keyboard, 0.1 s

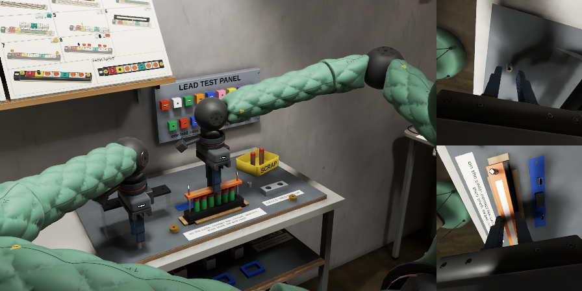R -27 556 1042, 0 100 0, -49 0 87, 21. L -215 600 885, 0 100 0, -49 0 87, 27. Camera 656, -1 39 92, 100 3 0

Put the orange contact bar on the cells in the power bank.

R> f3 x5
